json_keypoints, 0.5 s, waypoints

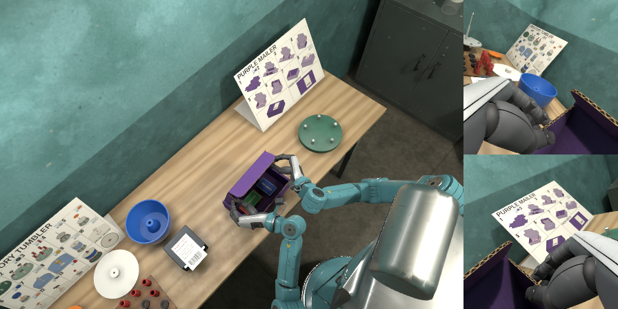R 569 -102 963, 89 27 -37, 30 -96 1, 0, tips 16 39 124, 21 55 126, 4 53 124. L 567 102 964, 89 -27 -36, -29 -96 0, 0, tips 15 -41 124, 22 -56 126, 4 -54 125. Base. Camera 240 305 2067, 38 -27 -89, -74 -66 -11
{"right": {"points": [462.1, -134.8, 1007.2, 565.8, -92.3, 963.2, 571.8, -111.7, 963.4], "thumb": [15.5, 38.6, 124.1], "index": [20.7, 55.2, 126.5], "middle": [3.9, 52.6, 124.1]}, "left": {"points": [459.7, 134.8, 1007.5, 563.8, 92.4, 964.4, 569.7, 111.5, 964.4], "thumb": [15.2, -40.6, 124.3], "index": [21.9, -55.9, 126.5], "middle": [3.6, -54.1, 125.1]}, "base": [0.0, 0.0, 0.000]}

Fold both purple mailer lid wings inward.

{"right": {"points": [429.3, -137.8, 966.0, 530.0, -94.6, 916.1, 536.2, -113.6, 916.1], "thumb": [15.8, 47.7, 120.1], "index": [20.1, 43.2, 122.2], "middle": [4.2, 48.5, 122.1]}, "left": {"points": [428.7, 136.3, 967.9, 529.6, 93.6, 917.9, 535.6, 112.8, 917.9], "thumb": [16.4, -52.1, 120.2], "index": [20.2, -43.9, 122.0], "middle": [4.1, -49.4, 122.8]}, "base": [0.2, 0.0, 0.000]}
